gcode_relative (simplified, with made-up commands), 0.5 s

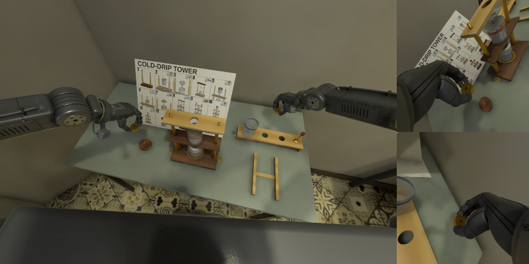R 590 -322 125, 0 0 -100, 94 33 0, 21, tips 12 20 104, 20 53 105, 5 54 106, -8 36 47, -18 35 43. L 417 238 221, 0 0 -100, -81 58 0, 20, tips 12 -22 104, 20 -55 106, 5 -54 105, -8 -35 47, -18 -35 42. Base. Head 3 59. Camera 122 4 682, 52 3 -85, 5 -100 0

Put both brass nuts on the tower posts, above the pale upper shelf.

T1 G91 G1 X-46.6 Y70.2 Z71.3 A0.2 B0.1 C14.6 S5.8
T2 G91 G1 X7.0 Y-69.1 Z82.3 A0.0 B0.0 C0.0 S5.9
